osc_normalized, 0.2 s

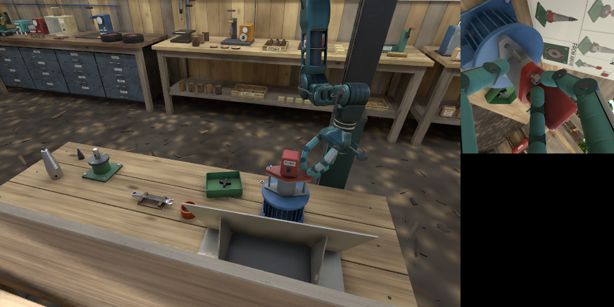R -10 402 211, 48 50 -73, 51 52 69, 33, tips 0 -46 153, 12 7 153, -12 7 153. Base. Camera 3 1066 692, 29 -78 -56, -94 -34 -1

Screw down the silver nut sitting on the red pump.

[0.002, -0.001, -0.036, 0.012, -0.009, 0.047, 0.55, 0.000, 0.000, 0.000, 0.000, 0.000, 0.000, 0.000, 0.000, 0.000, 0.000, 0.000, 0.000]
